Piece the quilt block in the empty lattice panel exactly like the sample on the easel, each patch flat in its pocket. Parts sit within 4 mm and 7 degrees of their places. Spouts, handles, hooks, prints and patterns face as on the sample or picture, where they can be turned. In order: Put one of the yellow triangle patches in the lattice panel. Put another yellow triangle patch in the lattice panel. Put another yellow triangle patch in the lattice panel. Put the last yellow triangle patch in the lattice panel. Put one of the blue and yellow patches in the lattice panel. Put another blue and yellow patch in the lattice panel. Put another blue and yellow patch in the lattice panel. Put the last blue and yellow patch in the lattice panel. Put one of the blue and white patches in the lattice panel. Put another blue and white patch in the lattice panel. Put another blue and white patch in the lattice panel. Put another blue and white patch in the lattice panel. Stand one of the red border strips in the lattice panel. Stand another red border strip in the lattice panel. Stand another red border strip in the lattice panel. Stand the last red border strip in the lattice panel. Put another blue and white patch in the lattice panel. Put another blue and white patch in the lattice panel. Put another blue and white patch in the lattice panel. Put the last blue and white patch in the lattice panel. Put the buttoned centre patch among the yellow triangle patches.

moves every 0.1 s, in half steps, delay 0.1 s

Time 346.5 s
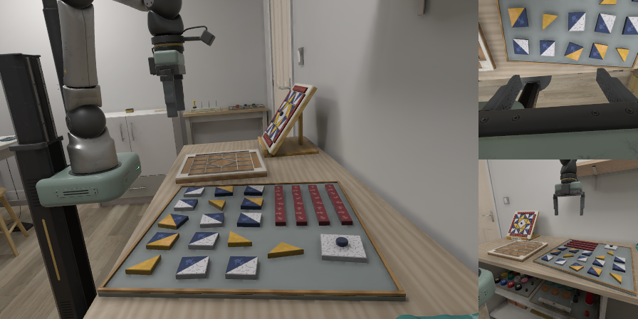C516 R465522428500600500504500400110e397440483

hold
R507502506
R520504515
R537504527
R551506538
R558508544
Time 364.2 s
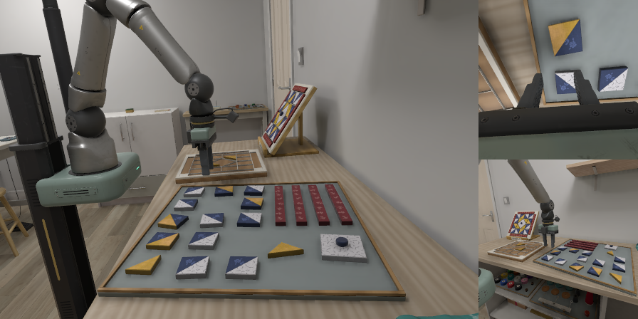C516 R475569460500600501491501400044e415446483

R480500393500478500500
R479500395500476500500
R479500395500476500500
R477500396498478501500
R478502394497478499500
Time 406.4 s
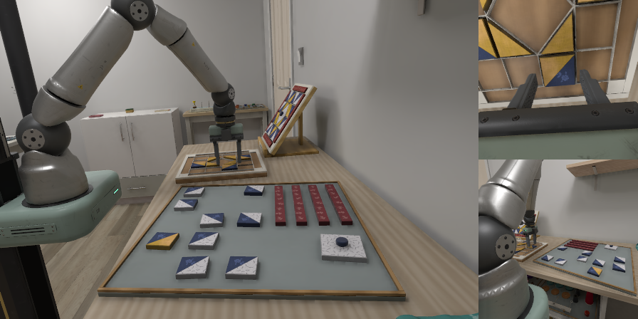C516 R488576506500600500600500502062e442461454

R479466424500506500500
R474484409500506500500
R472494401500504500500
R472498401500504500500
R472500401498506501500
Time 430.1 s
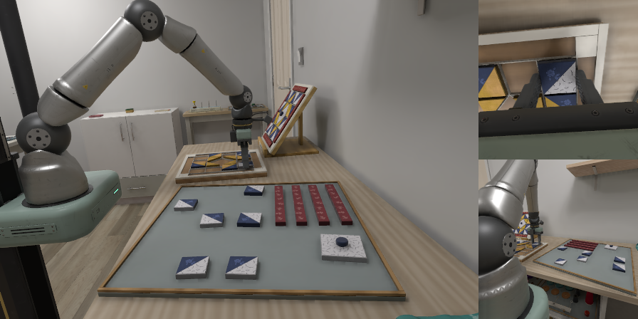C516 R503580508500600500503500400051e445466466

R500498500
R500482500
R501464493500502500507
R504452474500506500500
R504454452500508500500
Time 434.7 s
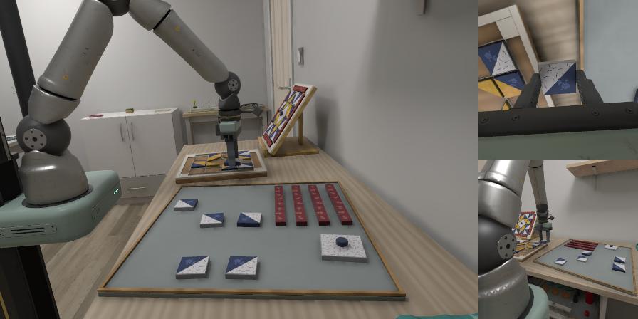C516 R492569485500600500487500401051e431452454

R456500591500494500500
R454500591503494501500
R454502591503494501500
R456500591500494500500
R456500591500494500500
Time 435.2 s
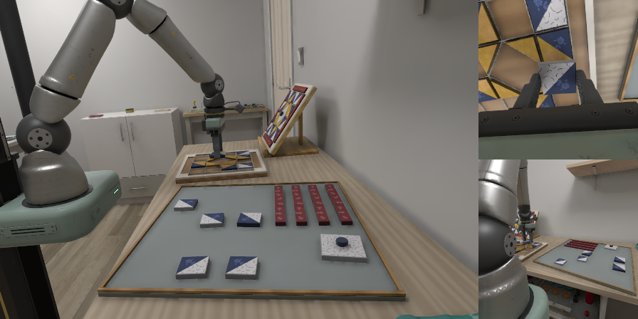C516 R479569510500600500492500400051e427452465

R453500590500494500500e497510537
R453500590500494500500
R454502591500494500500
R455508589500492500500
R463522574502494499500
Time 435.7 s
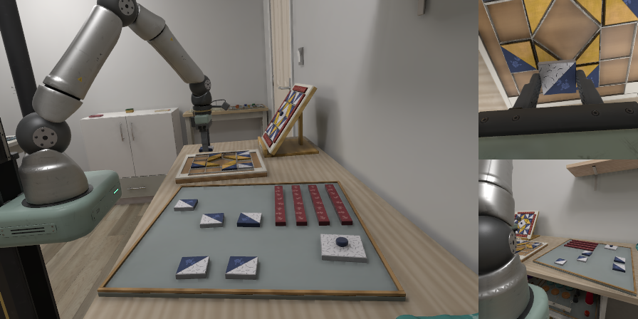C516 R466569535500600499498499400051e425455477

R472532554503494501500
R484534532
R493528514500498500500
R498516505
hold
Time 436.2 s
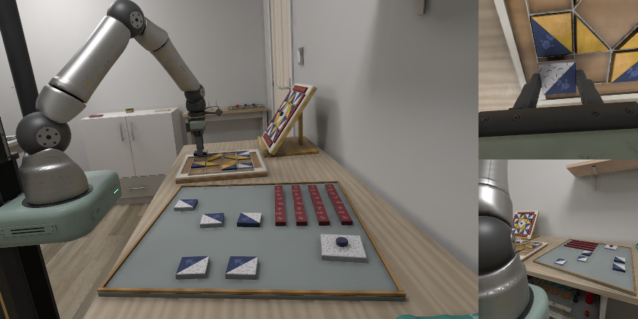C516 R460577548500600500503500400051e427461486

hold
hold
R499502498
R499506498500498500500
R502512499
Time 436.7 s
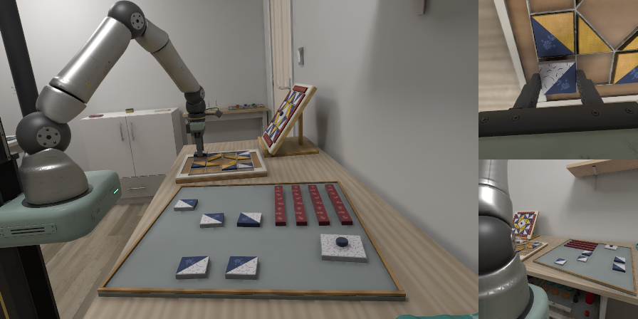C516 R460578549500600500503500400051e427462487

R500516500500500500500
R500514500
R500508500500500500504
hold
R500498500
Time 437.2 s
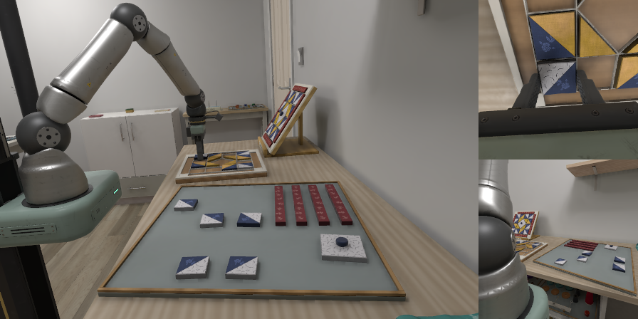C516 R460581548500600500503500400055e428463488

R499482498
R500462491500502500507
R501452469
R501454445500502500500
R500468419500504500500
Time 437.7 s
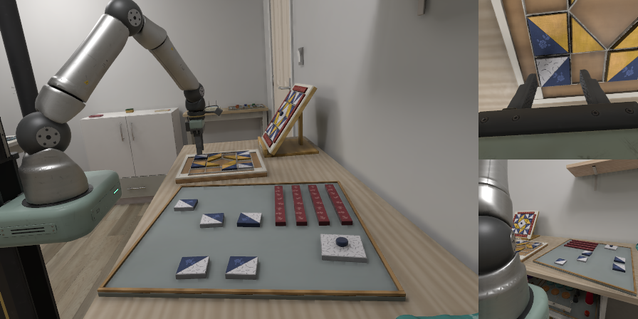C516 R460574545500600500502500400062e425459483

R501482401
R502494394498504501500
R502498394
R502500394500504500500
R501500392500504500500
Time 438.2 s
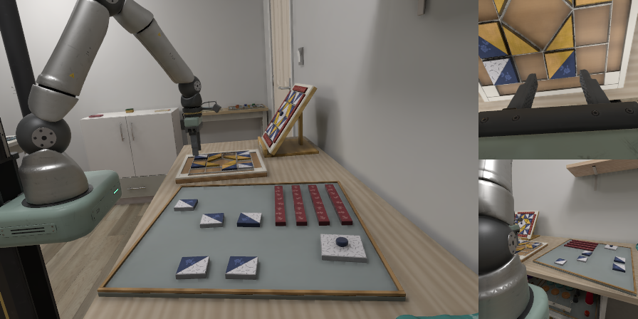C516 R460569519500600500499500400062e419448468

R502500394500504500500
R502500394
R503500391498504501500
R503500391498504501500
R502500394
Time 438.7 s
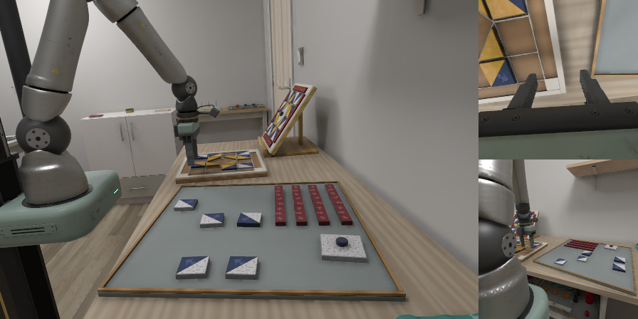C516 R461569489500600500496500400062e412442454

R502500394500504500500
R502500394
R502500394498504501500
R502504394
R501510396498504501500
